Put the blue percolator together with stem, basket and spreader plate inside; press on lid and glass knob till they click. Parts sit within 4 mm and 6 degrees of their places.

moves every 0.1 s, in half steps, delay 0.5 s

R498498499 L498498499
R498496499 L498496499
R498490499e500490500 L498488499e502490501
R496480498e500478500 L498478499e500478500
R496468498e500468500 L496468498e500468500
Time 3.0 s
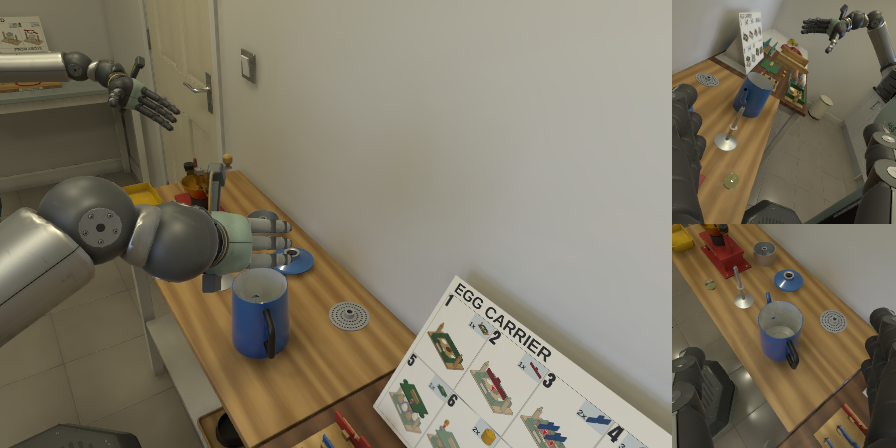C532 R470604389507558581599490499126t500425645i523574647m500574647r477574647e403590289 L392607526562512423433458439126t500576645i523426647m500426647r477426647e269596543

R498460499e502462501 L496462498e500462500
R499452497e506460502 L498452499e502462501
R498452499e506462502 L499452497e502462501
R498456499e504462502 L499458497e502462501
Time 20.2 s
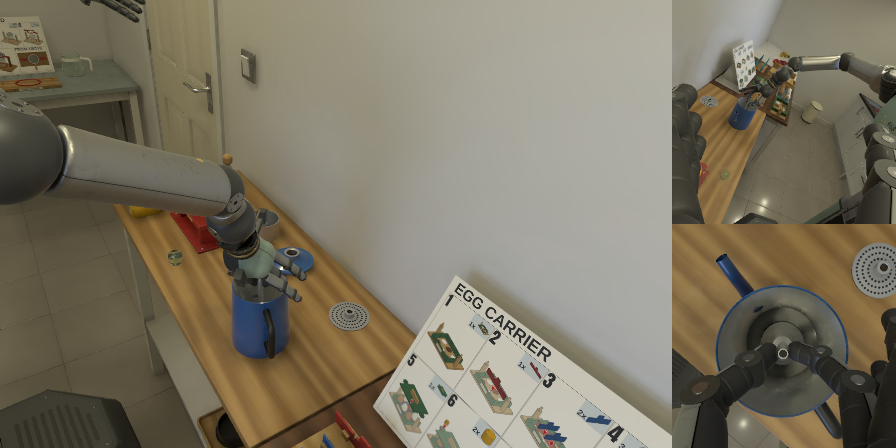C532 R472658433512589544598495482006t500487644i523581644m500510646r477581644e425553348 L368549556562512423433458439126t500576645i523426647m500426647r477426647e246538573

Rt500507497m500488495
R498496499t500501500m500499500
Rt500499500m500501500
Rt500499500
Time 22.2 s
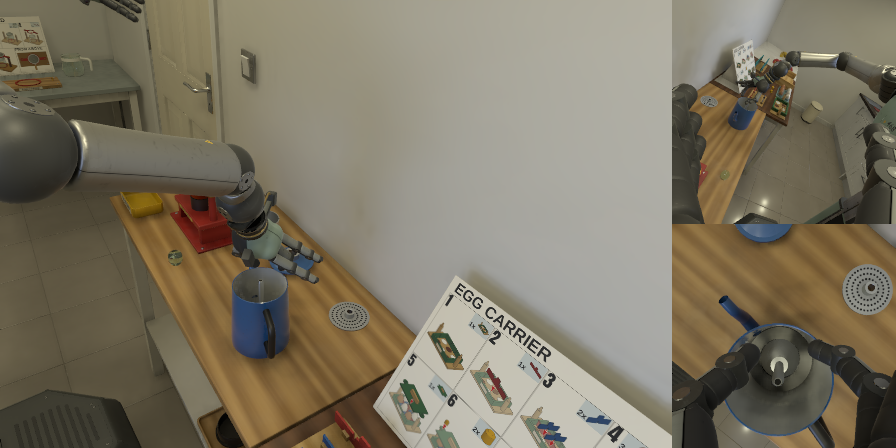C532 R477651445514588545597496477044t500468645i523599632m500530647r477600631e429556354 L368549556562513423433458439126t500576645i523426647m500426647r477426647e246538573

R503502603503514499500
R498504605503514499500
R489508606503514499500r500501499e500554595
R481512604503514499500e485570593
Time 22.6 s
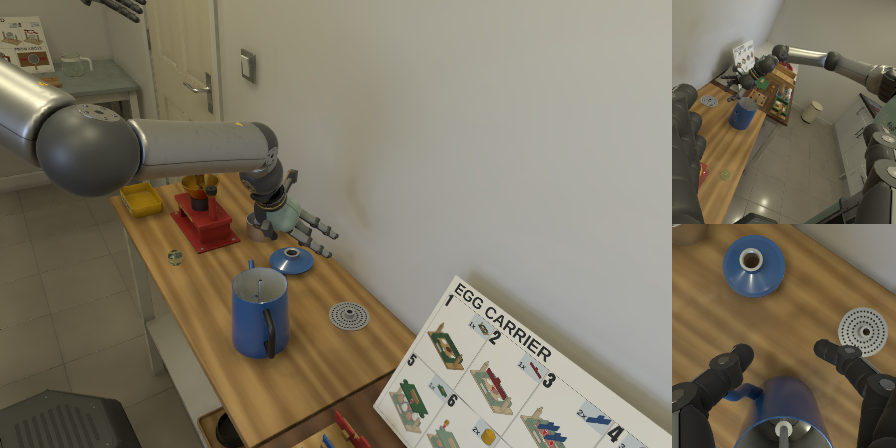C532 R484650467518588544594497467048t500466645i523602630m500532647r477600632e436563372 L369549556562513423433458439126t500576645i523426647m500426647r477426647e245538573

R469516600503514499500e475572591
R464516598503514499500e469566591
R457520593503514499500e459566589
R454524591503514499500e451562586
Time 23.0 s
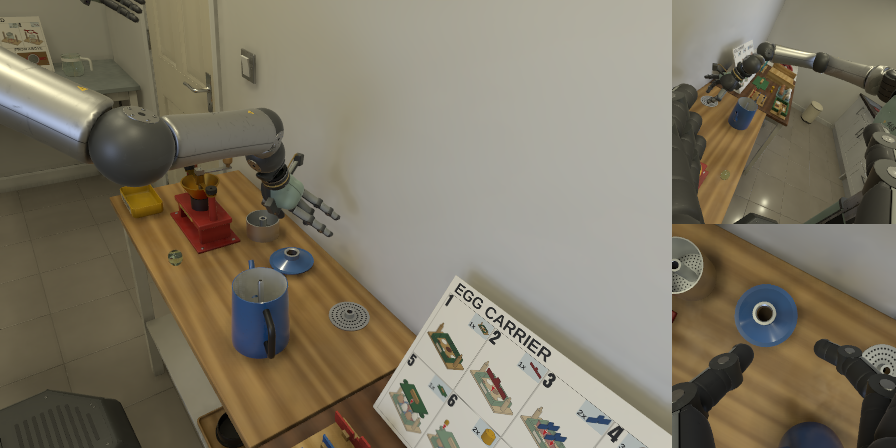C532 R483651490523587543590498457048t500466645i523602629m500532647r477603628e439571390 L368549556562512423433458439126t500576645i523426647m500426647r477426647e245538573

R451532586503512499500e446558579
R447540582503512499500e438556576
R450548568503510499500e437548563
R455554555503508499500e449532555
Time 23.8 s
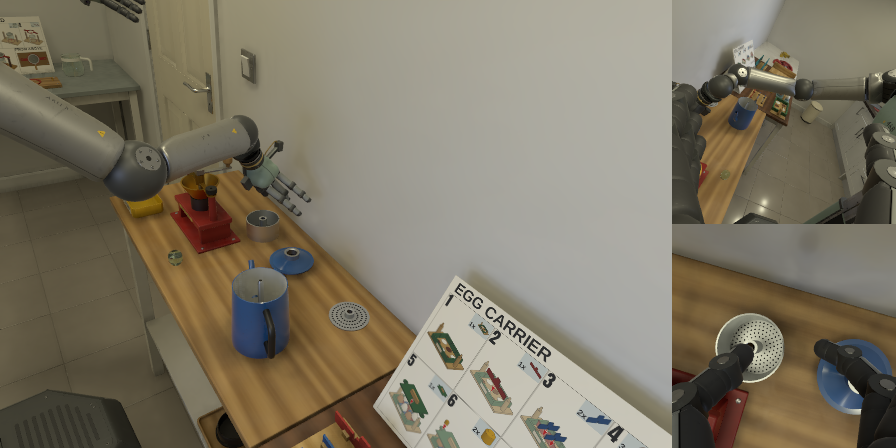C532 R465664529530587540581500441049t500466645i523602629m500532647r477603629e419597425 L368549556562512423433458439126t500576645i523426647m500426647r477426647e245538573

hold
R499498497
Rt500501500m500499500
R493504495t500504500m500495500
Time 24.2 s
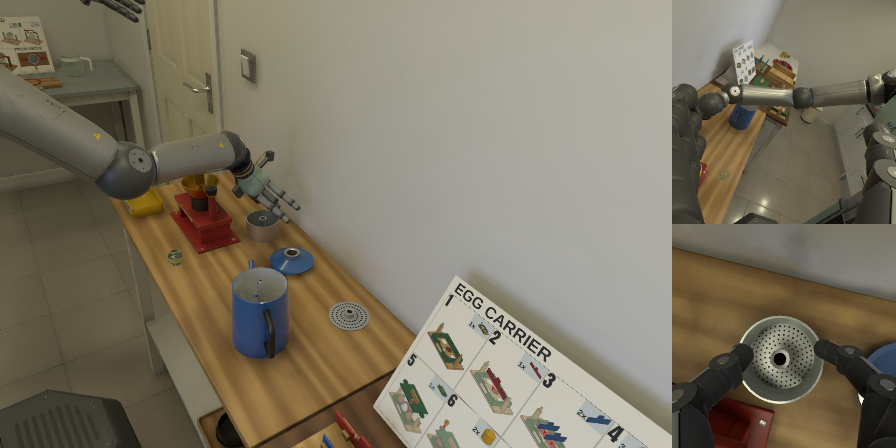C532 R461674534531586540579500439049t500466645i523602629m500532647r477603629e415600430 L368549556562512423433458439126t500576645i523426647m500426647r477426647e245538573

R488512493t500505500
R488522493t500505500m500495500
R491528496t500505500m500495500
R493530495t500505500m500495500
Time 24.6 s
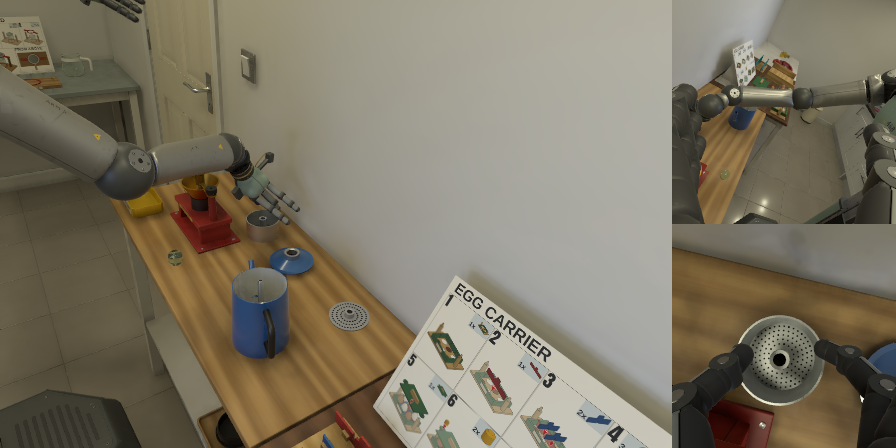C532 R461674534531586540579500439048t500466645i523602629m500532647r477603629e415600430 L368549556562512423433458439126t500576645i523426647m500426647r477426647e245538573

R495530496t500502500m500499500
R500522496t500504499i500499501m500494498r500498501
R499512497t500501500i500501500m500499500r500499500
Rt500502500m500497500
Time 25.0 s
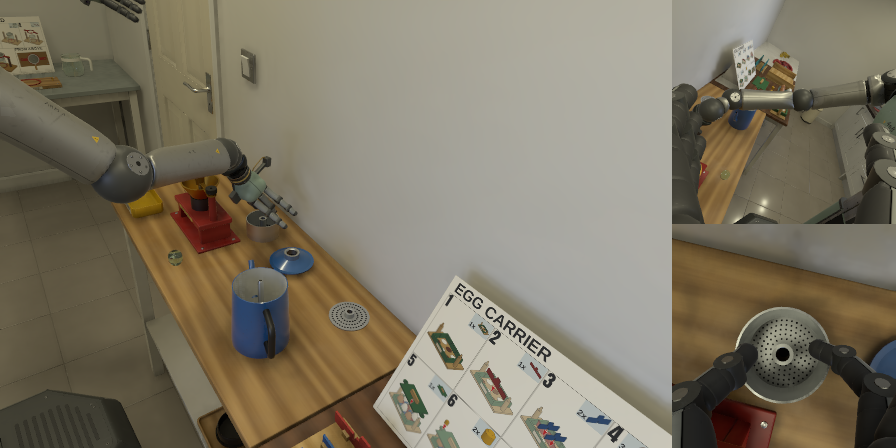C532 R459679534531586540579500439038t500471645i523602629m500527647r477603629e413601430 L368549556562512423433458439126t500576645i523426647m500426647r477426647e245538573

Rt500507498i500497502m500490497r500498502
Rt500500501i500499500m500501500r500501500
Rt500500501i500502498m500503501
Rt500498501i500502498
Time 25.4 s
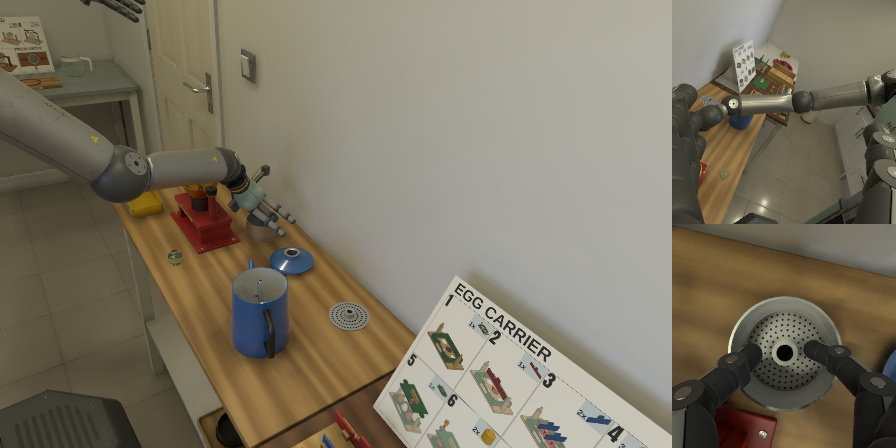C532 R458684533531586540579500439030t500474644i523602629m500522646r477601630e412602431 L368549556562512423433458439126t500576645i523426647m500426647r477426647e245538573

R500500496t500503500i500504496m500498501
R498502495t500505500
Rt500505500m500495500
R497500497t500505500m500495500
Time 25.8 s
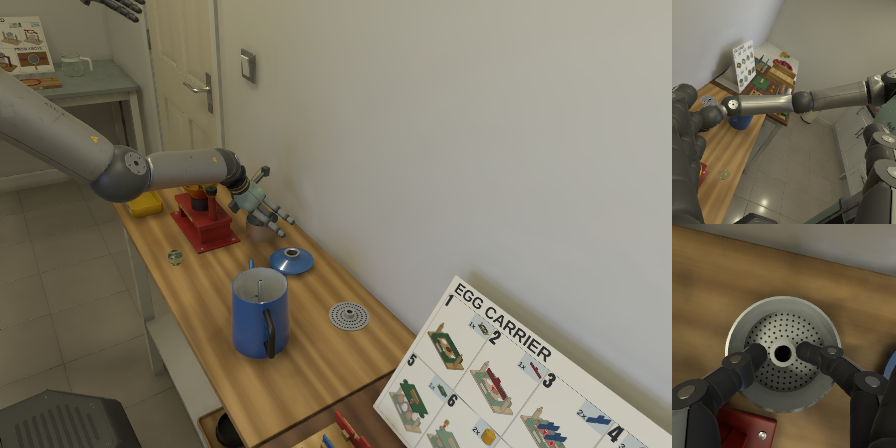C532 R458684534531586540579500439027t500476645i523598633m500520646r477602629e412602431 L368549556562512423433458439126t500576645i523426647m500426647r477426647e245538573

Rt500505500m500495500
Rt500505500m500495500
Rt500503499m500495498
Rt500509496i500502498m500486494r500498502
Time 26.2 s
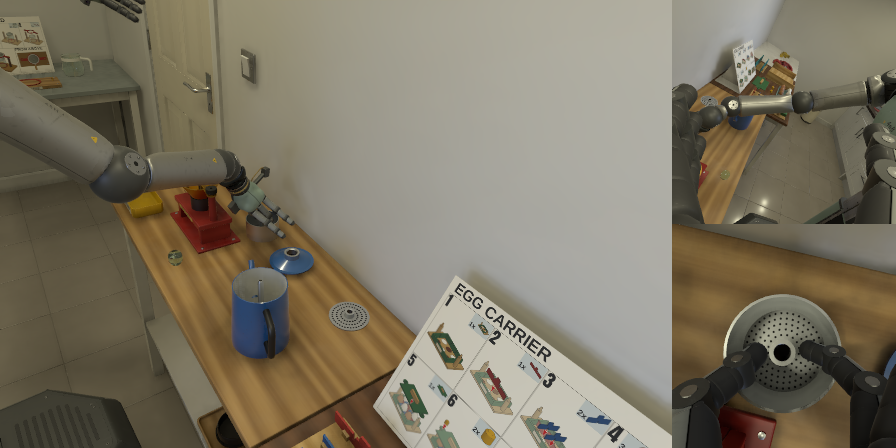C532 R458684533531586540579500439022t500479645i523598633m500519647r477602629e411602431 L368549556562512423433458439126t500576645i523426647m500426647r477426647e245538573

Rt500514494i500499501m500477489r500494505
R500488496t500516493i500496503m500475488r500493506
R499472493t500517493i500495504m500475488r500493506
R500452485500506500500i500495504r500494505
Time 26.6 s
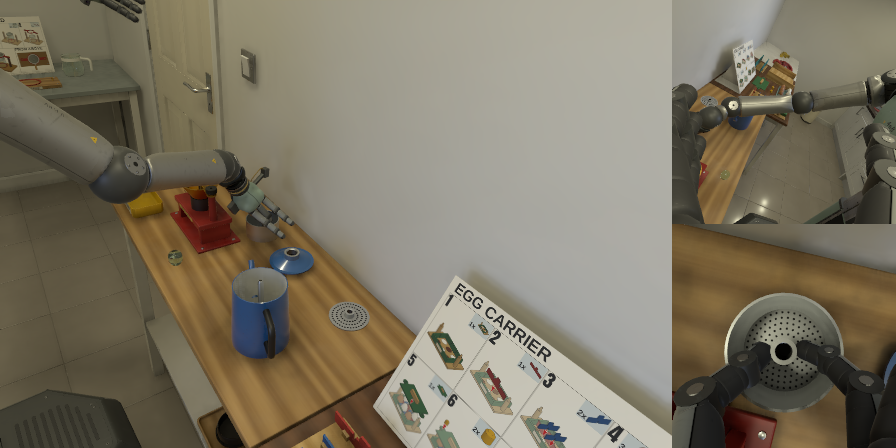C532 R458685533531586540579500439017t500482645i523598633m500516647r477602629e411602431 L368549556562512423433458439126t500576645i523426647m500426647r477426647e245538573

R502436468502514501500i500494504r500493505e496518464
R504424450502520501500t500516493i500496503e481532451
R504426432500526500500e469538450
R508428423501532498500i500497501e461538453
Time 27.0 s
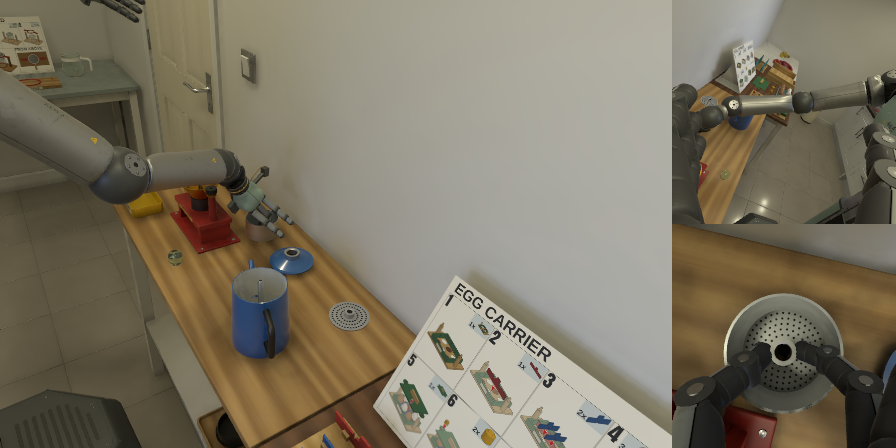C532 R458682533531586540579500439014t500483645i523594636m500515646r477596635e412602429 L368549556562512423433458439126t500576645i523426647m500426647r477426647e245538573

R508436417500536500500i500499500e457536458
R510444413500536500500e464528461
R510448413500536500500i500496502
R511454411498538499500i500494504
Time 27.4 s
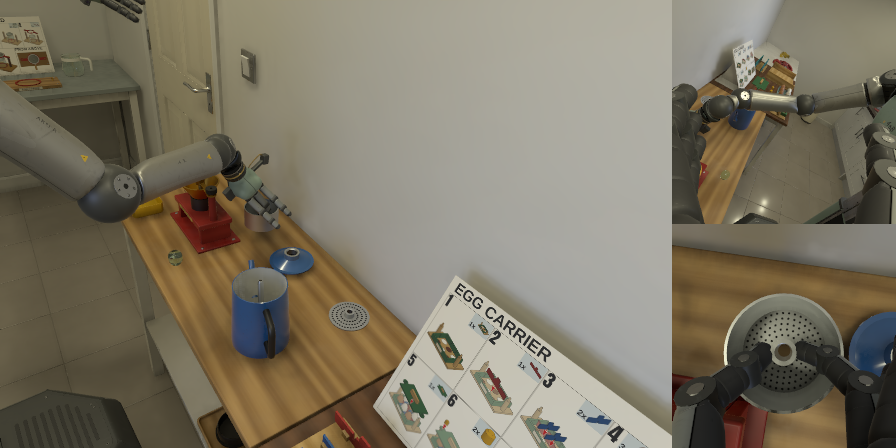C532 R459668523536586535570500428014t500483645i523590640m500515646r477587641e408609419 L368549556562512423433458439126t500576645i523426647m500426647r477426647e245538573

R510460413498538499500
R509464415500536500500
R510464413500536500500i500499500
R510466413500536500500i500502499
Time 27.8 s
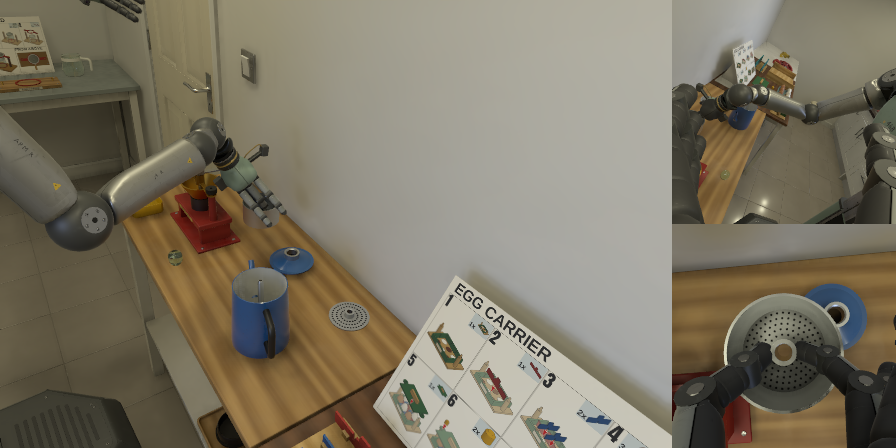C532 R462655505545586525548500412014t500483644i523587640m500515646r477586642e400615409 L368549556562512423433458439126t500576645i523426647m500426647r477426647e245538573

R510470413500536500500
R512474414500536500500i500499500e509492458
R513474412500538500500i500501499e513488458
R511478411498538499500e512490462
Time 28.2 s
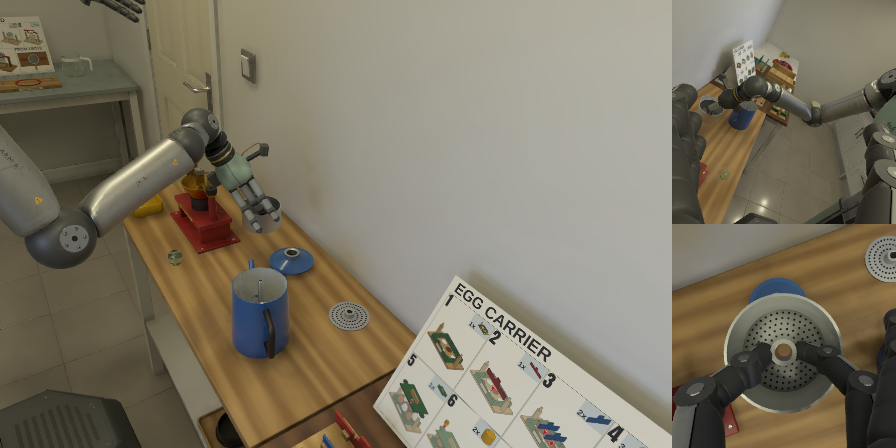C532 R464647486549586511523499403014t500483644i523582644m500515646r477586642e397617401 L368549556562512423433458439126t500576645i523426647m500426647r477426647e246538573

R512480414498536499500i500499500e507490466
R512484414500536500500
R512488414500536500500
R513496417498534499500i500496502
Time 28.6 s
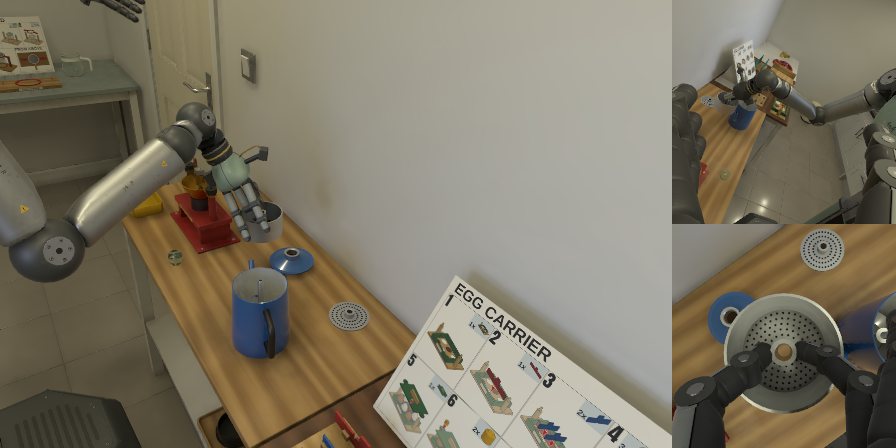C532 R467641467550586497496500400014t500483644i523582644m500515646r477586642e397616392 L368549556562512423433458439126t500576645i523426647m500426647r477426647e246538573

R511502420498532499500e512484462
R509510437500526500500e509488469
R504520458500518500500e505492478
R503520477500510500500e503492488
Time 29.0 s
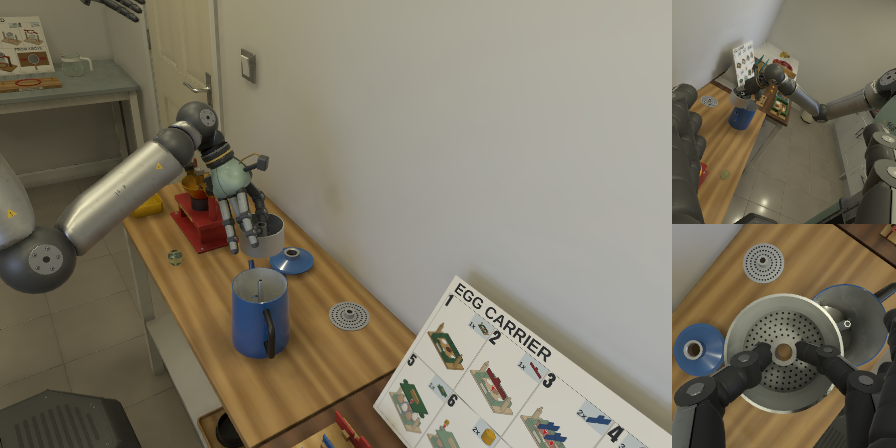C532 R469638449548586484469499405014t500483644i523581644m500515646r477586642e397614384 L368549556562512423433458439126t500576645i523426647m500426647r477426647e246538573

Re504494495
hold
hold
R499498497
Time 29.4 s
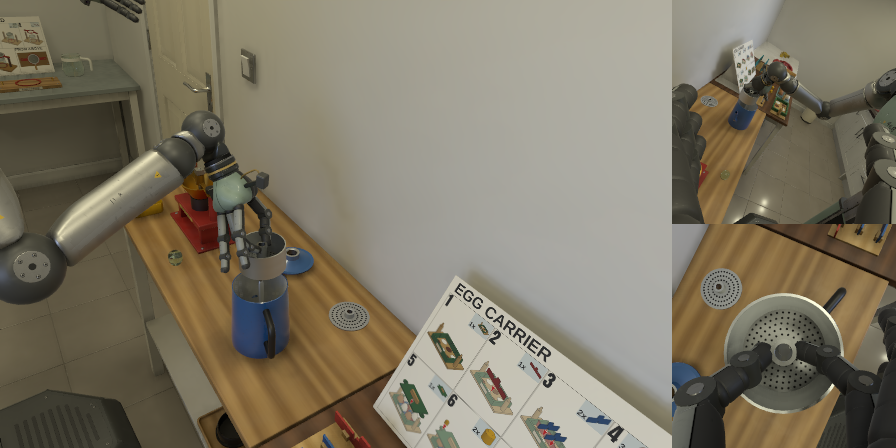C532 R471640435544586474451499413014t500483644i523579645m500515646r477586642e398612377 L368549556562512423433458439126t500576645i523426647m500426647r477426647e246538573

R498496495
R494488493
R493490491498500499500
R491504490
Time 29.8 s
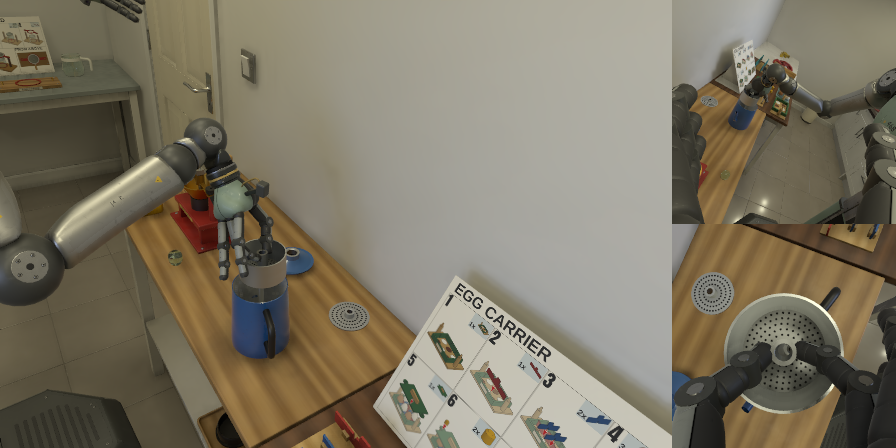C532 R471642434543586473450499414014t500483644i523578645m500515646r477587642e399611376 L368549556562512423433458439126t500576645i523426647m500426647r477426647e246538573

R492510492
hold
hold
hold
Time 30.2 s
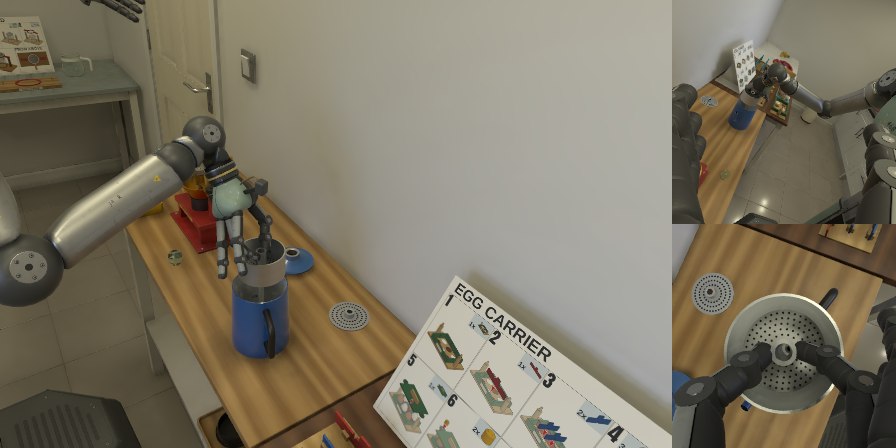C532 R471640433544586473450498414014t500483644i523578645m500515646r477587642e399611375 L368549556562512423433458439126t500576645i523426647m500426647r477426647e246538573

R502504496
R504510495499500502500
R503514497
R501516498
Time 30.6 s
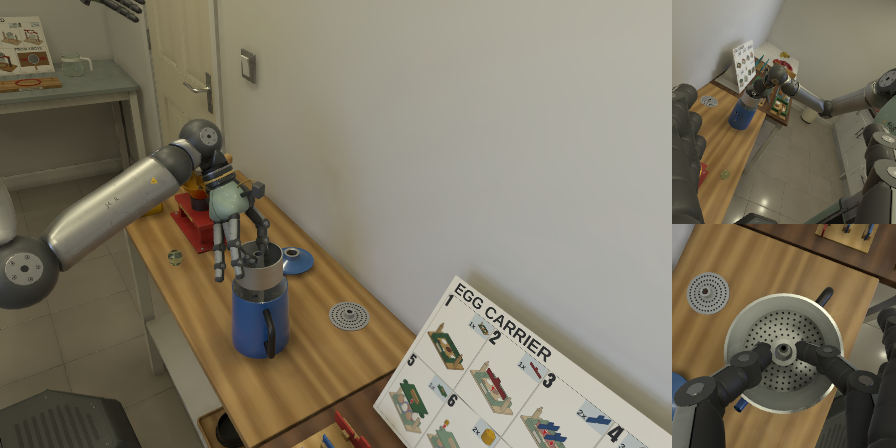C532 R470642432544586472450498414014t500483644i523578645m500515646r477587641e398611374 L368549556562512423433458439126t500576645i523426647m500426647r477426647e246538573

R499520497
R499524497
R499536497e501500498
R499546497e502498496
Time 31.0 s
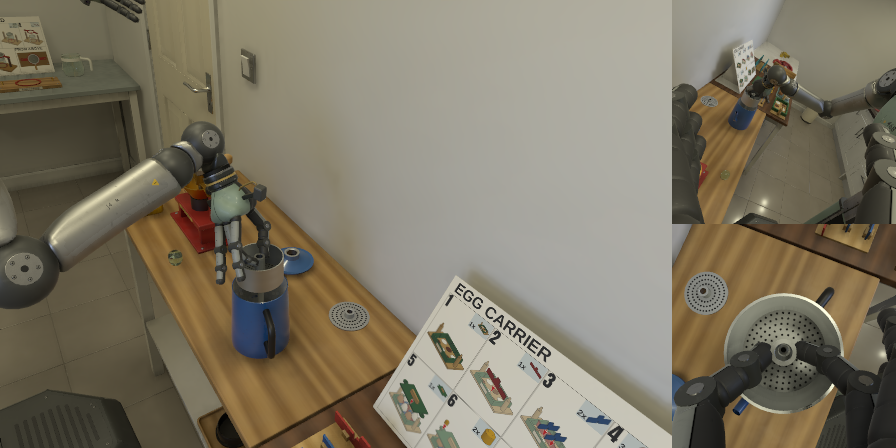C532 R470644432543586472450497414014t500483644i523578645m500515646r477587641e398611374 L368549556562512423433458439126t500576645i523426647m500426647r477426647e246538573

R499550497e501498498
R499548497e499500502
R499544497e498504504
R499536497e500504506
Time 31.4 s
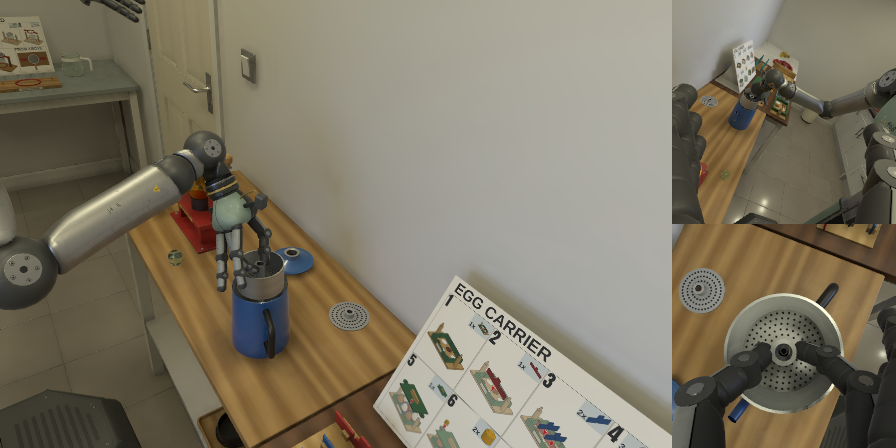C532 R470650432543586472450497414014t500483644i523578645m500515646r477587641e397611373 L368549556562512423433458439126t500576645i523426647m500426647r477426647e246538573

R499526497e499504508
R499516497e499502508
R499508497e500502506
Re502502505
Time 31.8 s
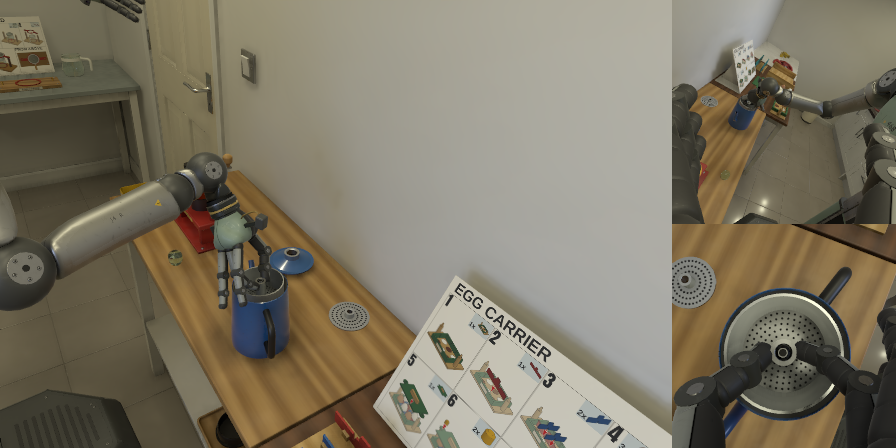C532 R470660432543586472450497414014t500483644i523578645m500515646r477587641e397611373 L368549556562512423433458439126t500576645i523426647m500426647r477426647e246538573

hold
hold
R499496497t500512495m500481492r500501499
R499494497t500504499m500493498
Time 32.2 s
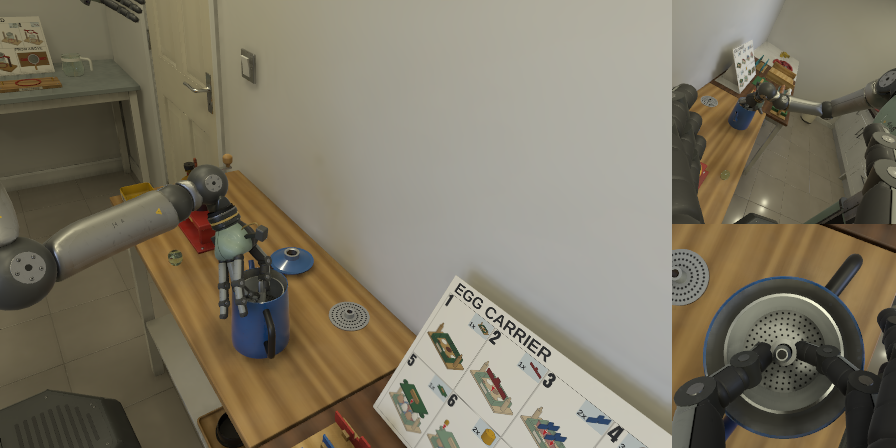C532 R470665432543586472450497414014t500483644i523578645m500515646r477587641e397612374 L368549556562512423433458439126t500576645i523426647m500426647r477426647e246538573

Rt500499500m500501500r500501500
Rr500502499
R499488497t500499500
R498480499m500500499
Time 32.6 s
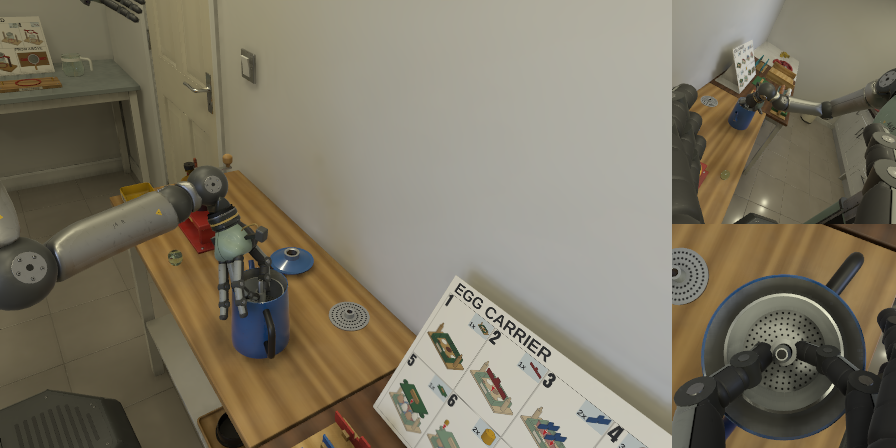C532 R470665432543586472450497414014t500483644i523578645m500515646r477587641e397612374 L368549556562512423433458439126t500576645i523426647m500426647r477426647e246538573

Rt500497500m500502500
R499494497m500503500
Ri500508496r500505497
Ri500514492r500507495
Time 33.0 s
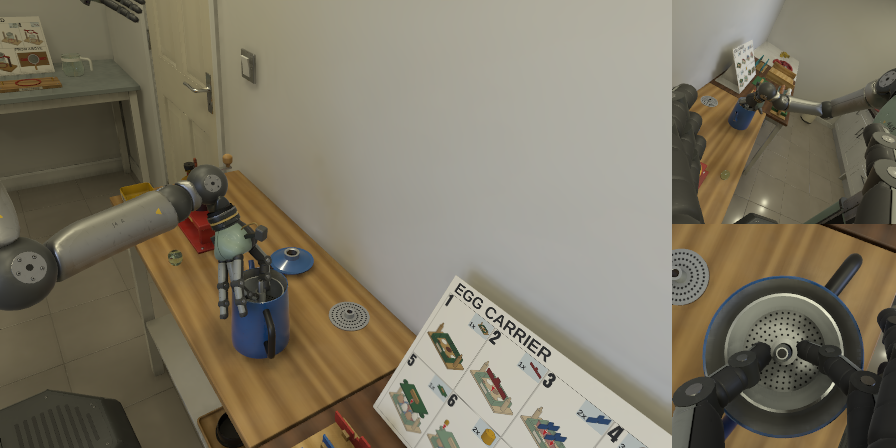C532 R470664432543586472450497414018t500481645i523578645m500517647r477587641e397611374 L368549556562512423433458439126t500576645i523426647m500426647r477426647e246538573

Rt500499500i500518488m500502500r500511491
Ri500516489m500501500
Ri500512491r500507495
R499500497
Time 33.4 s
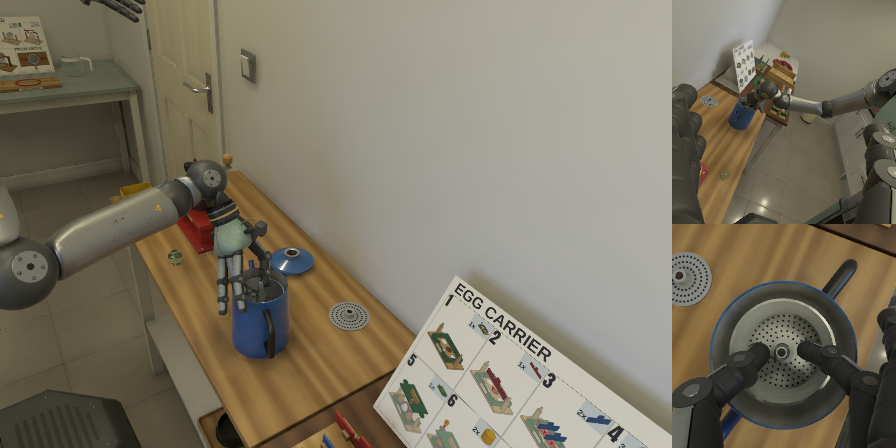C532 R470662432543586472450497414023t500479645i523579645m500519646r477588641e398611373 L368549556562512423433458439126t500576645i523426647m500426647r477426647e246538573

hold
Ri500502498r500505496
Rr500505495
hold
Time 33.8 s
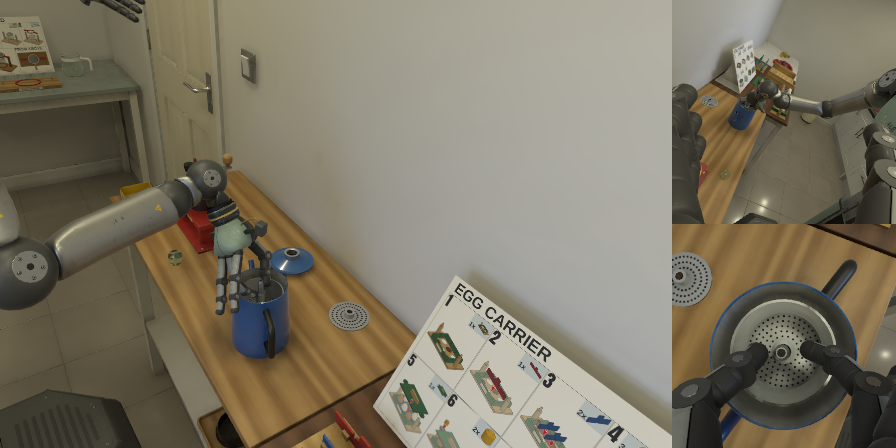C532 R470662432543586472450497414025t500478645i523599632m500521647r477594636e398611373 L368549556562512423433458439126t500576645i523426647m500426647r477426647e246538573

R498488499t500496500m500503500r500503497
R498466499t500493500m500507500
R508440501502496501500t500490500m500510500
R522420505502490501500t500490500m500511500
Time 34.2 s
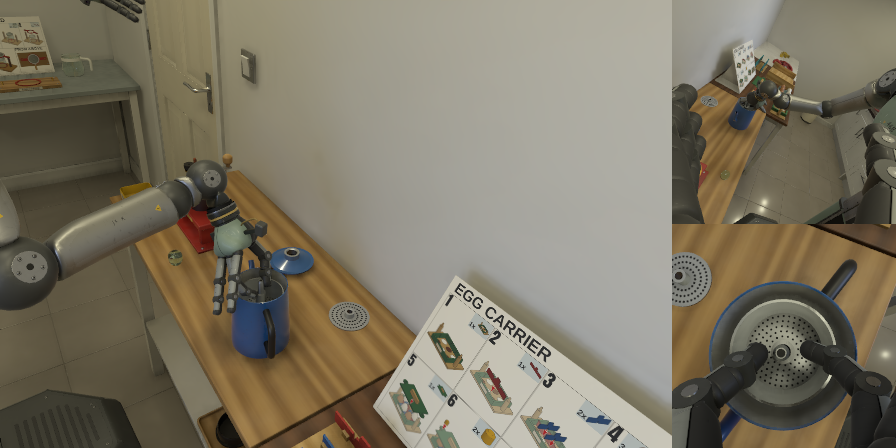C532 R470662432543586472450497414025t500478645i523602630m500521647r477600631e398611373 L368549556562512423433458439126t500576645i523426647m500426647r477426647e246538573

R542432513500482500500t500492500r500504496
R567462521500472500500m500504500
R583496526500466500500
R588518528500462500500
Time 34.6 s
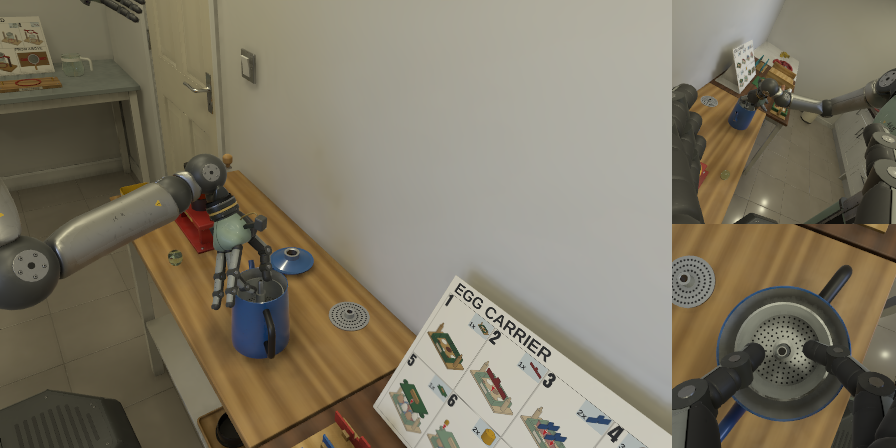C532 R471655432543586473451498413036t500473645i523602629m500526647r477600632e399610373 L368549556562512423433458439126t500576645i523426647m500426647r477426647e246538573

R588532528501462498500
R587542525501462498500
R585550524501462498500
R587558525501462498500
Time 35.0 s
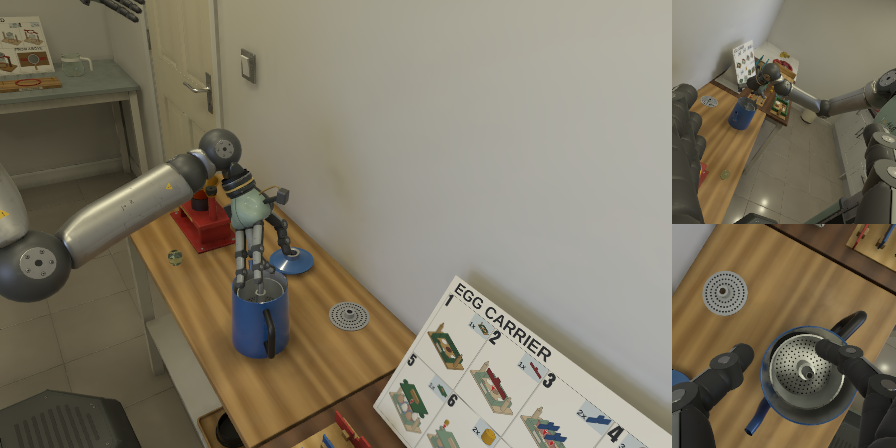C532 R484646437547587482468498405050t500465645i523603629m500533647r477600632e399613382 L368549556562512423433458439126t500576645i523426647m500426647r477426647e246538573

R585564524503464499500e542474554
R583568524503466499500e560460542
R570572518503470499500
R556576512501476498500
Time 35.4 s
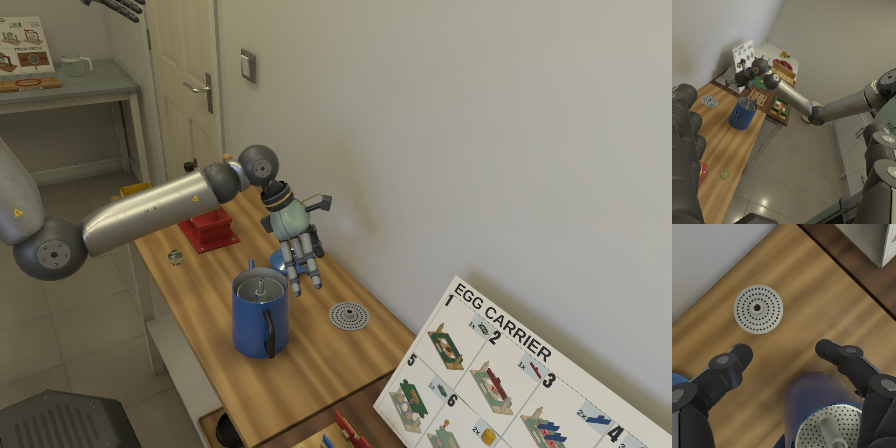C532 R503656443549587497496498400050t500465645i523603629m500533647r477600632e398617400 L368549556562512423433458439126t500576645i523426647m500426647r477426647e245538573

R534570506501486498500
R513556499501494498500
R500536494
R498514495
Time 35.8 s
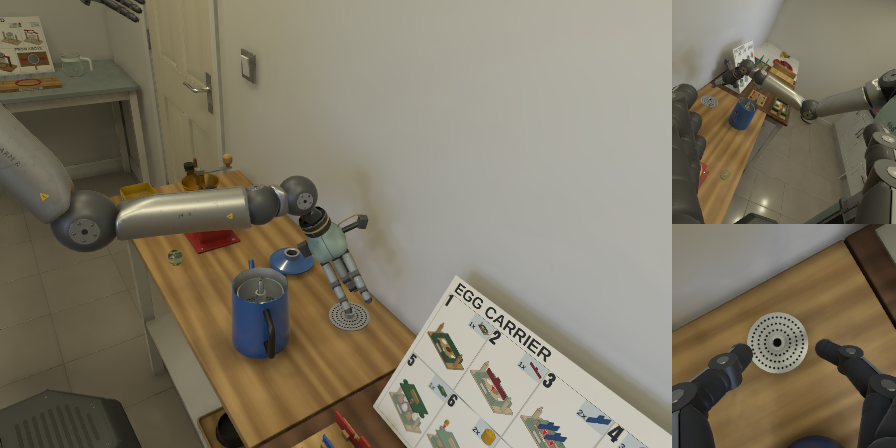C532 R520671450548587510521500402050t500465645i523603629m500533647r477600632e409609410 L368549556563512423433458439126t500576645i523426647m500426647r477426647e245538573

hold
hold
hold
R489502500t500504500m500497500r500503497
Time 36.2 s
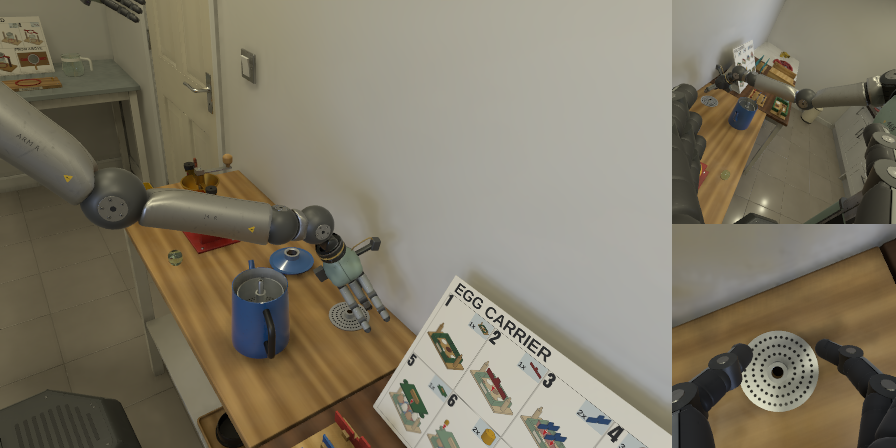C532 R524683451548587514528500404050t500465645i523603629m500533647r477600632e416603414 L368549556562512423433458439126t500576645i523426647m500426647r477426647e245538573

R478506502t500505500m500495500
R471510503t500505500
R473514502t500505500m500495500r500503497
R480520502t500505500m500495500
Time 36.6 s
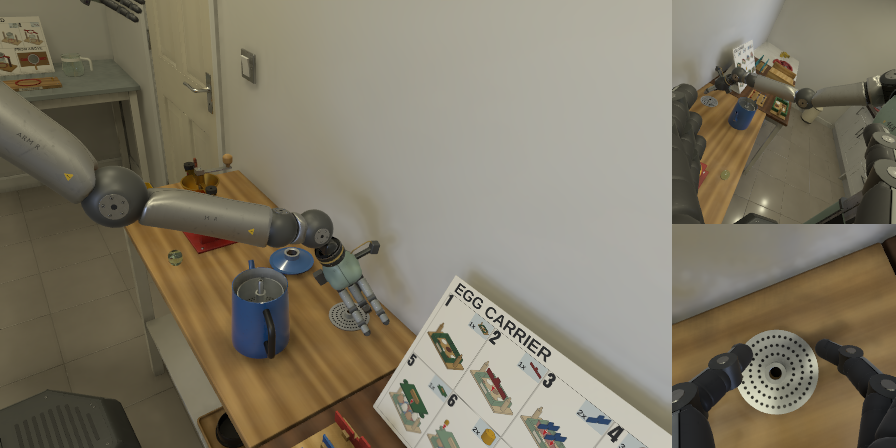C532 R524684451548586514528500404050t500465645i523603629m500533647r477600632e416603414 L368549556562512423433458439126t500576645i523426647m500426647r477426647e245538573

R486524503t500502499m500497499r500503497
R494526500t500508498i500497503m500489497r500502499
R497526497t500503500i500501500m500498500r500504497
R499520497t500506499i500498502m500492499r500502498
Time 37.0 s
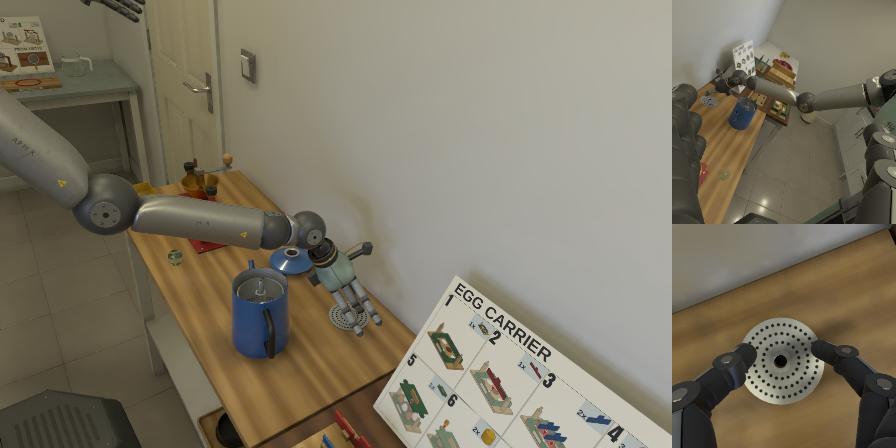C532 R520686452548586514528500404041t500469645i523603629m500529647r477599632e412607413 L368549556562512423433458439126t500576645i523426647m500426647r477426647e245538573

R497514497t500499501i500501499m500503502r500502498
Rr500502498
hold
hold
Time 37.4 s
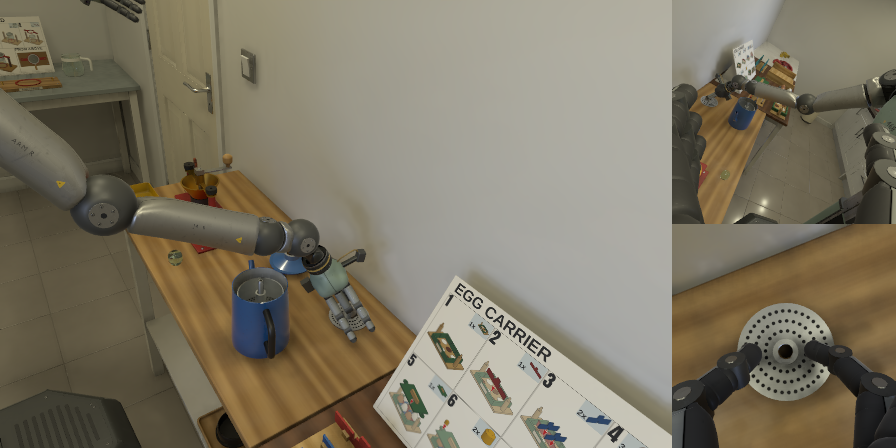C532 R518692452548586514528500404028t500475644i523602630m500521645r477600631e412607414 L368549556562512423433458439126t500576645i523426647m500426647r477426647e245538573

Rm500501500
Rr500503497
hold
hold
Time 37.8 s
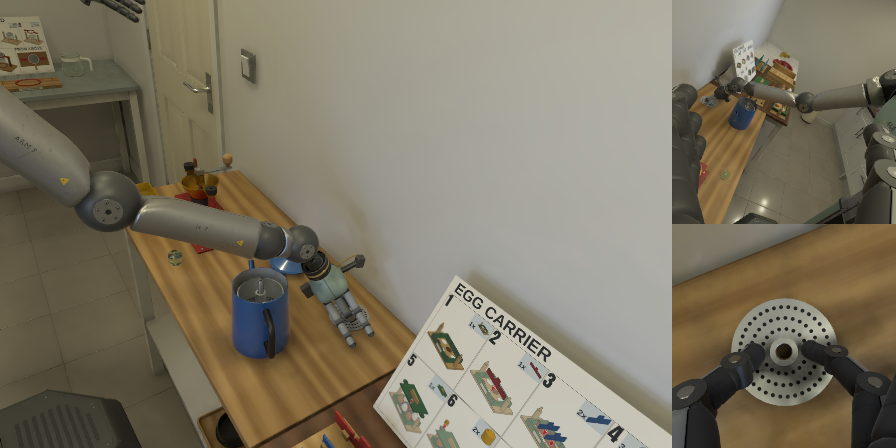C532 R518694452548586514528500404030t500475645i523601631m500523647r477600631e413606415 L368549556562512423433458439126t500576645i523426647m500426647r477426647e245538573

hold
hold
R499500497t500504500m500496500r500502498
Rt500505500m500494500
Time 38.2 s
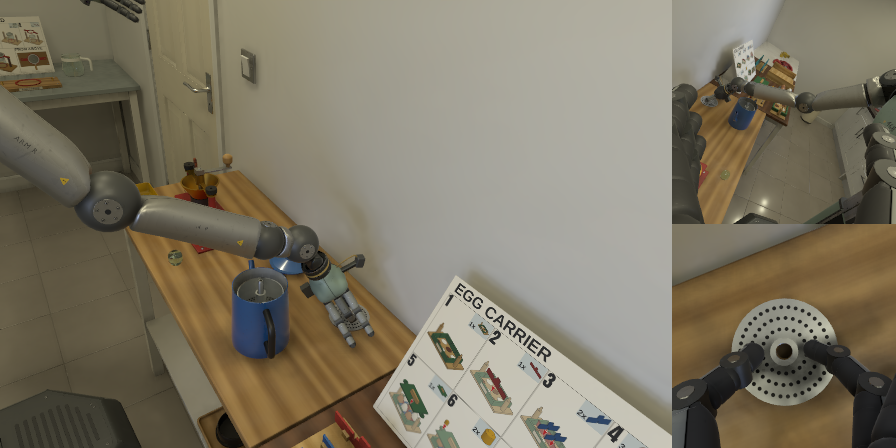C532 R518694452548586514528500404031t500474645i523601631m500524647r477601631e413606415 L368549556562512423433458439126t500576645i523426647m500426647r477426647e245538573

R499500497t500505500
Rt500505500m500494500
Rt500505500m500494500
Rt500505500m500494500
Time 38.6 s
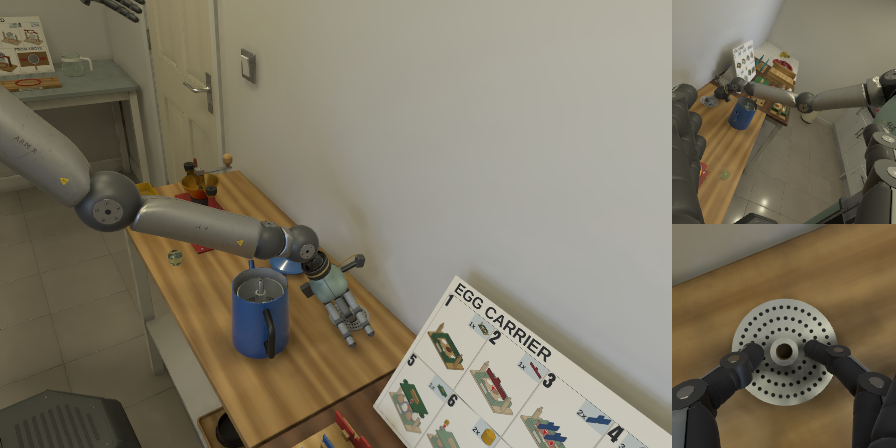C532 R518694452548586514528500404031t500475645i523601631m500523647r477600631e413606415 L368549556562512423433458439126t500576645i523426647m500426647r477426647e245538573

Rt500503499m500494498
Rt500508497i500499501m500487494r500499500
Ri500498502m500488495r500499501
R498496499t500503499i500499500m500497499
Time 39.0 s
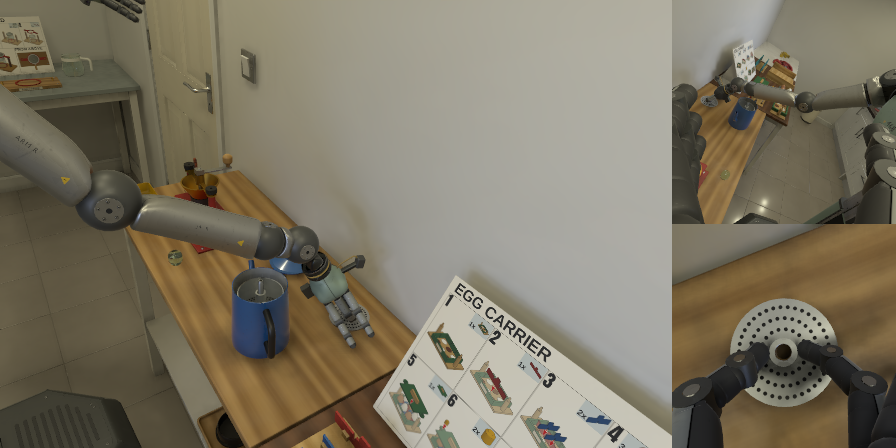C532 R518694452548586514528500404020t500480645i523601631m500517647r477600632e413605415 L368549556562512423433458439126t500576645i523426647m500426647r477426647e245538573

Rt500499500i500501499m500501501r500503498
Rm500502501
Rt500498500i500500501
Rt500498500i500500501m500501500
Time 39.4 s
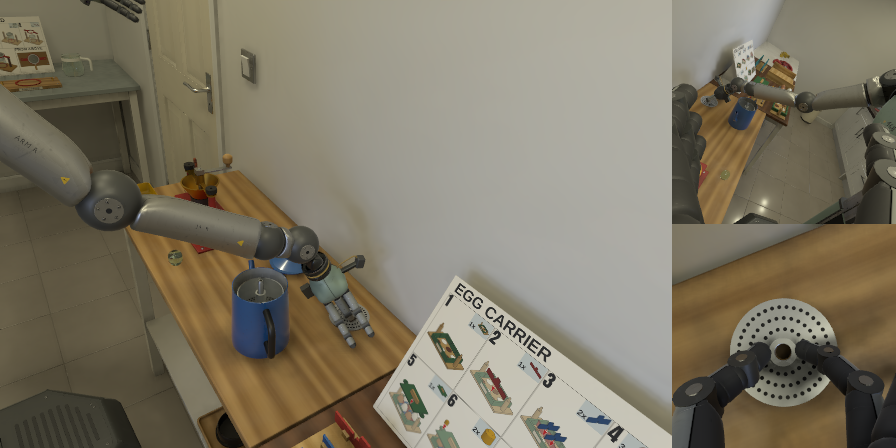C532 R518694452548586514528500404017t500481645i523600632m500516647r477597634e413605415 L368549556562512423433458439126t500576645i523426647m500426647r477426647e245538573

R499496497t500496500i500501500m500503500
R497490497t500494500m500507499r500503498
R497482497t500492500i500502498m500509499r500503497
R496476498t500490500i500501499m500510499r500504497
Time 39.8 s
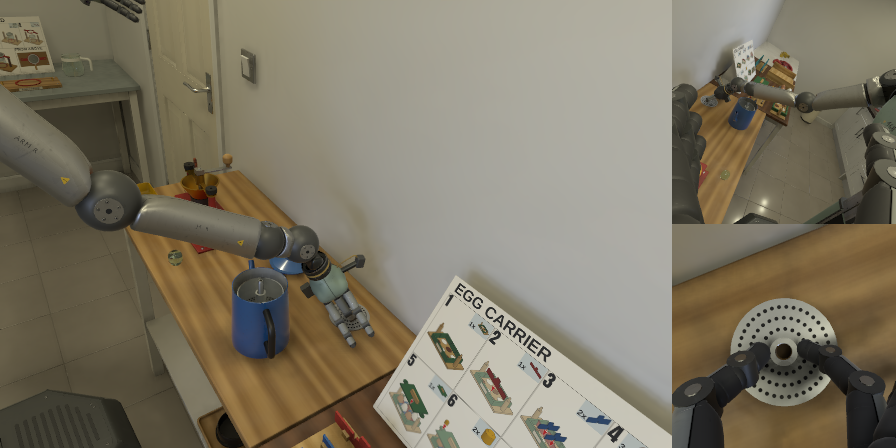C532 R518694452548586514528500404021t500480645i523601631m500518648r477598633e413606415 L368549556562512423433458439126t500576645i523426647m500426647r477426647e245538573

R498472499t500489500m500510500
R498470499t500493500i500503497m500507500
R498472499
R497482497i500503497r500502498
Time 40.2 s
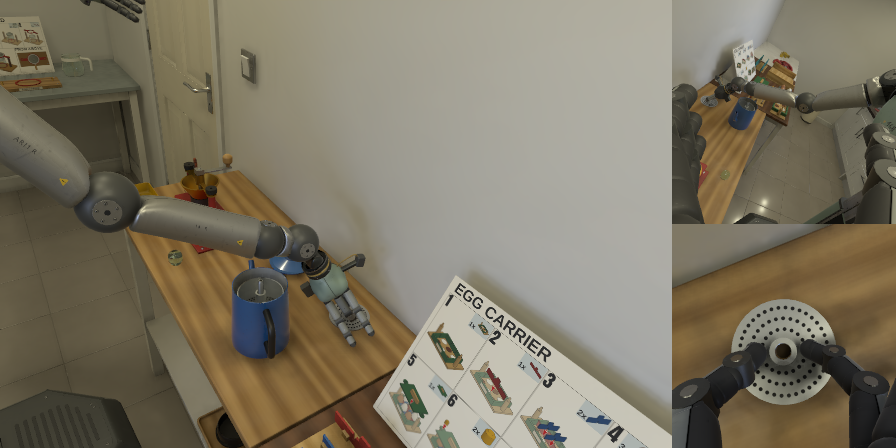C532 R518692452548586514528500404031t500474645i523601631m500524647r477600632e412607414 L368549556562512423433458439126t500576645i523426647m500426647r477426647e245538573

R499488497i500504496
Ri500504496
hold
hold
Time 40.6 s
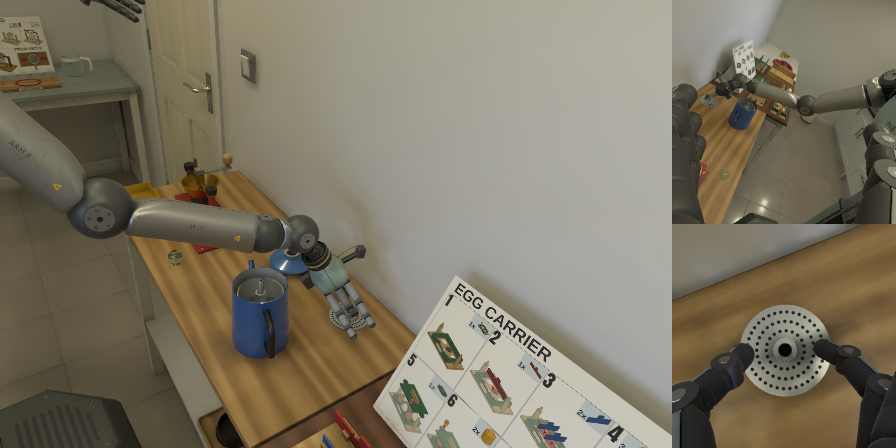C532 R518687452548586514528500404049t500466645i523600632m500533647r477601631e410609413 L368549556562512423433458439126t500576645i523426647m500426647r477426647e245538573

R501504498t500504500i500503497m500496500r500502498
R501512498t500506500m500494500
R499518497
R499524497t500506500i500503497m500494500r500502498
